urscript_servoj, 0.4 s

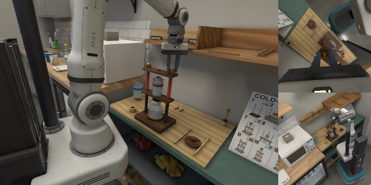R joints -10 2 111 -1 66 125, 462 69 345, 1 -1 -100, -91 41 -1, 26. Torso joints 491. Base. Camera -2 -472 520, 43 81 -40, 89 -46 4
servoj([-0.1781, 0.0363, 1.9406, -0.0122, 1.1605, 2.1747])
rq_move(196)
set_torso([0.491])
set_base([0.000, 0.000, 0.0000])

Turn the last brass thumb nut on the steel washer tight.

servoj([-0.1823, 0.0353, 1.9426, -0.0175, 1.1553, 2.7653])
rq_move(173)
set_base([0.000, 0.000, 0.0005])
